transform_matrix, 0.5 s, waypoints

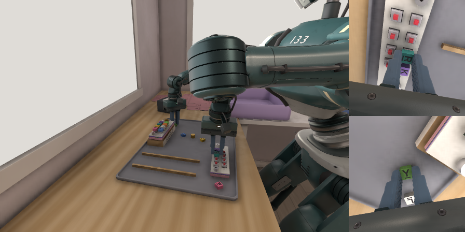R 483 -301 26, 0 0 -100, 80 59 0, 17. L 300 19 52, -1 -9 -100, 99 -12 0, 17. Base. Camera 376 629 390, 11 -94 -33, -99 -12 0
right matrix: -0.595 0.804 0.004 0.483 0.804 0.595 0.000 -0.301 -0.002 0.003 -1.000 0.026; gripper: 0.017
left matrix: 0.116 0.993 -0.011 0.300 0.989 -0.117 -0.089 0.019 -0.090 -0.001 -0.996 0.052; gripper: 0.017
base: 0.000 0.000 0.000

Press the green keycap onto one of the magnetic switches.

right matrix: -0.594 0.804 0.004 0.484 0.804 0.594 0.001 -0.301 -0.002 0.003 -1.000 0.034; gripper: 0.000
left matrix: 0.116 0.993 -0.011 0.300 0.989 -0.117 -0.089 0.020 -0.090 -0.001 -0.996 0.057; gripper: 0.032
